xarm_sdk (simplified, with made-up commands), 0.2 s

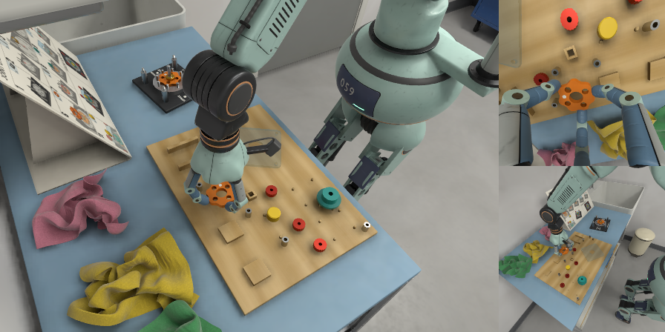R 555 144 54, 0 1 -100, 75 66 1, 49, tips 0 -45 146, 22 13 146, -24 14 147. Base. Camera 739 479 606, -38 -52 -77, -85 53 6
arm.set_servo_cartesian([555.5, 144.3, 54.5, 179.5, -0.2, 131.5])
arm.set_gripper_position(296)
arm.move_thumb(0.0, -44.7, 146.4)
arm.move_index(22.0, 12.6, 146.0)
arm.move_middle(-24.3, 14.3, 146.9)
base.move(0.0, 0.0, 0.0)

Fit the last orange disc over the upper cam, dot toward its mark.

arm.set_servo_cartesian([545.4, 92.1, 60.2, 180.0, -0.2, 112.8])
arm.set_gripper_position(207)
arm.move_thumb(0.0, -42.6, 145.9)
arm.move_index(19.3, 11.2, 145.0)
arm.move_middle(-20.7, 12.2, 145.5)
